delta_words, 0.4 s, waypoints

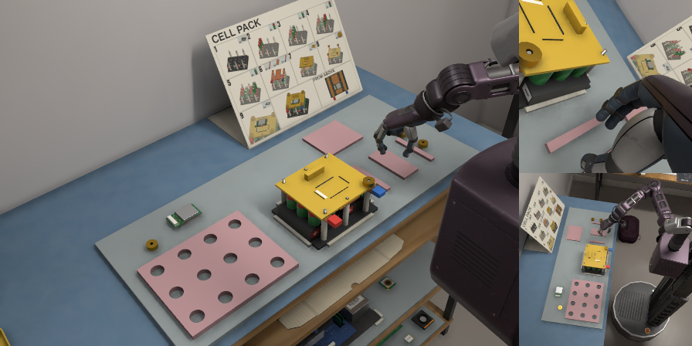R 263 733 927, 0 100 0, -92 0 38, 35, tips 12 16 104, 20 63 105, 5 63 105, -8 34 55, -18 33 50. Base. Camera 1708, -3 65 76, 100 4 0

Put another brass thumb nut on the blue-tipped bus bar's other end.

R right 66 down 36 away 87 cw 27 open 1t500499500i500500500m500500500l501500499 B500500500
